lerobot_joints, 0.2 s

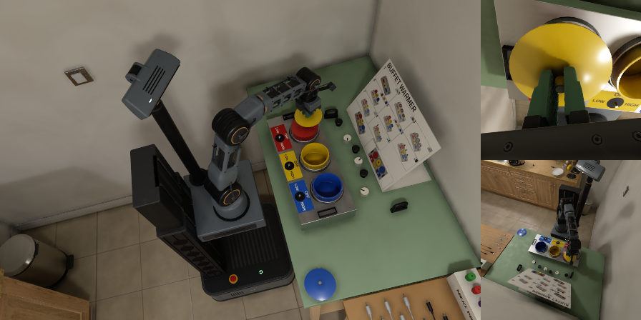R joints -27 14 91 0 75 5, 457 204 1044, 0 0 -100, 37 -93 0, 11. Torso joints 428. Base. Camera 221 -650 2240, -5 51 -86, 97 -20 -17
{"j1.pos": -27.0, "j2.pos": 14.4, "j3.pos": 91.1, "j4.pos": 0.3, "j5.pos": 74.7, "j6.pos": 5.5, "grip.pos": 12, "t1.pos": 428.4, "forward.pos": 0.0, "left.pos": 0.0, "turn_left.pos": 0.0}

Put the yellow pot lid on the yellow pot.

{"j1.pos": -19.8, "j2.pos": 8.8, "j3.pos": 98.6, "j4.pos": 0.0, "j5.pos": 73.1, "j6.pos": -1.6, "grip.pos": 0, "t1.pos": 428.4, "forward.pos": 0.0, "left.pos": 0.0, "turn_left.pos": 0.0}
